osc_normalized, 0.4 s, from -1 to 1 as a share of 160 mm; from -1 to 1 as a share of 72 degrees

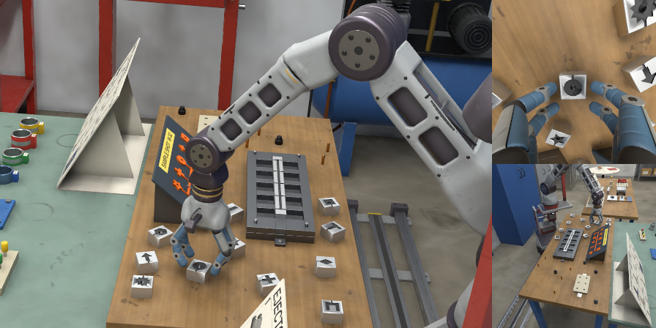R 795 270 29, 0 0 -100, 83 56 0, 49, tips 18 -33 147, 18 33 146, -18 33 146, -18 -32 147. Base. Camera -302 1106 967, 68 -57 -46, -61 -79 8

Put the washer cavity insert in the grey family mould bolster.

[0.001, -0.001, -0.007, 0.000, 0.000, 0.000, 0.28, 0.000, 0.026, -0.001, 0.000, -0.023, -0.001, 0.000, -0.023, -0.001, 0.000, 0.029, -0.001, 0.000, 0.000, 0.000]
